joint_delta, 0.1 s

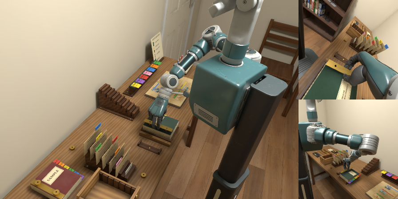R joints 84 39 -124 118 95 -26 -43, 314 2 87, -2 2 -100, -31 95 2, 18, tips 15 29 124, 24 61 126, 7 62 125, -10 42 56, -22 42 51. Torso joints 792. Base. Camera -276 758 955, 53 -60 -60, -70 -71 9

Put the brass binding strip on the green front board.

R498491493495477506533485t502512497i498492497m499497499r500501499l500500500
